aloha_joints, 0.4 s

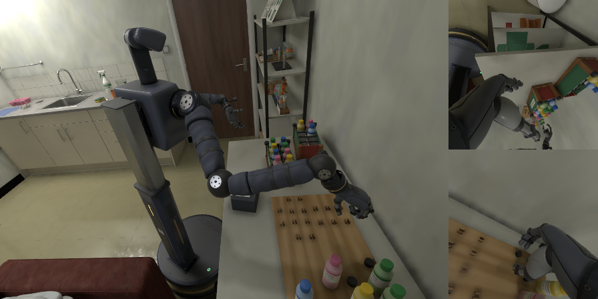R joints -44 40 83 82 49 -70 4, 89 -815 978, 0 0 -100, 41 -91 0, 40, tips 15 19 124, 24 74 125, 7 74 125, -10 40 66, -21 39 60. L joints 68 10 -85 46 -46 68 -89, 575 -96 972, -28 -96 7, 9 5 99, 96, tips 15 12 123, 21 -106 124, 4 -106 125, -13 -107 122, -28 -104 102. Torso joints 772. Base. Camera -480 -830 1572, 63 56 -54, 59 -80 -13
[1.179, 0.176, -1.488, 0.797, -0.810, 1.178, -1.546, 1.00, 0.015, 0.012, 0.123, 0.021, -0.106, 0.124, 0.004, -0.106, 0.125, -0.013, -0.107, 0.122, -0.028, -0.104, 0.102, -0.766, 0.698, 1.441, 1.423, 0.848, -1.215, 0.074, 0.41, 0.015, 0.019, 0.124, 0.024, 0.074, 0.125, 0.007, 0.074, 0.125, -0.010, 0.040, 0.066, -0.021, 0.039, 0.060, 0.772, 0.000, 0.000, 0.000]

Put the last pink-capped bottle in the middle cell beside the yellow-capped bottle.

[1.178, 0.178, -1.487, 0.795, -0.810, 1.180, -1.549, 1.00, 0.015, 0.012, 0.123, 0.021, -0.106, 0.124, 0.004, -0.106, 0.125, -0.013, -0.107, 0.122, -0.028, -0.104, 0.102, -0.765, 0.696, 1.438, 1.431, 0.844, -1.216, 0.080, 0.41, 0.015, 0.019, 0.124, 0.024, 0.074, 0.125, 0.006, 0.074, 0.125, -0.010, 0.040, 0.066, -0.021, 0.039, 0.060, 0.772, 0.000, 0.000, -0.161]
